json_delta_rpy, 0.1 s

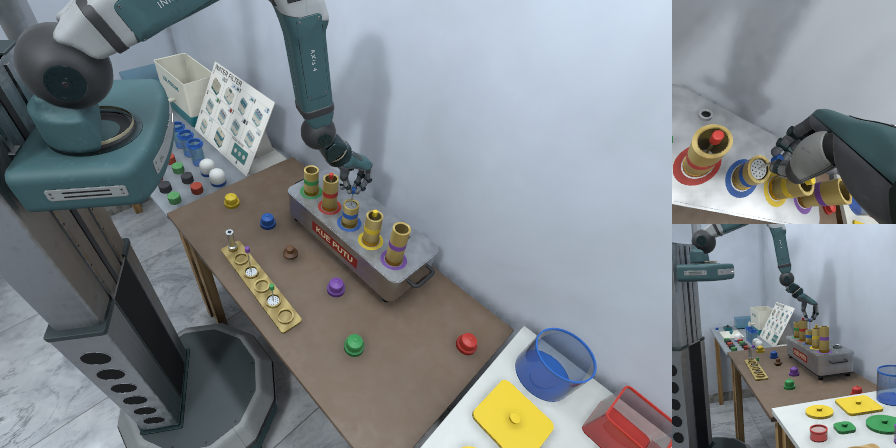R 549 140 257, 0 0 -100, 97 24 0, 3, tips 15 37 124, 24 55 126, 7 55 125. Camera 330 -589 900, 17 68 -72, 98 -18 6

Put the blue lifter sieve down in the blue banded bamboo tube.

{"arm": {"position": {"x": -0.4, "y": 0.0, "z": -13.5}, "grip": 0.00}}
